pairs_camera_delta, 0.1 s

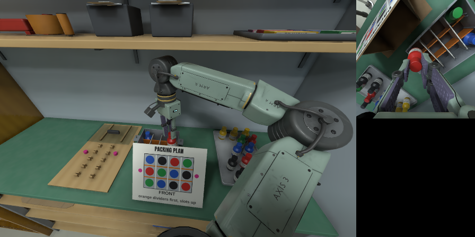R -30 58 503, 5 83 55, -62 -41 67, 22. Base. Camera 526, 0 -80 -60

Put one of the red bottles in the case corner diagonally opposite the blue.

position x=-5 y=+1 z=+0 rotation rx=-0.1 ry=-0.4 rz=-0.4 grip=-5 | base forward=+0 left=+0 turn_left=+0.0
